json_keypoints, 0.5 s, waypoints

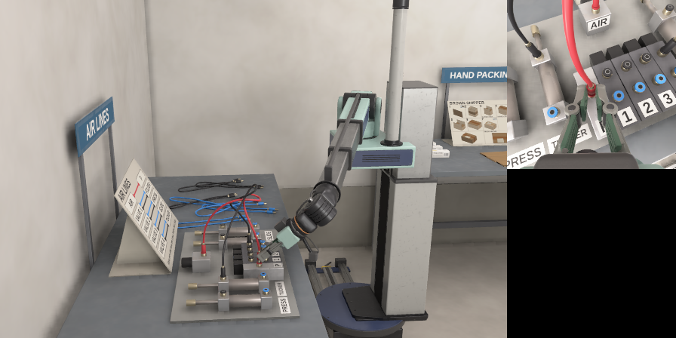R 526 798 907, 68 -25 -69, -34 -94 0, 11. Base. Camera 632 2211 1591, -5 -96 -28, -100 6 -1
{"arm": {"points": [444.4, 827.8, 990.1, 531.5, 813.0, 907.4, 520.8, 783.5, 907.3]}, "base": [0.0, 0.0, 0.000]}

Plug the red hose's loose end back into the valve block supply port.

{"arm": {"points": [445.3, 828.4, 972.4, 530.1, 808.5, 889.3, 523.2, 789.4, 889.3]}, "base": [0.0, -0.1, 0.000]}
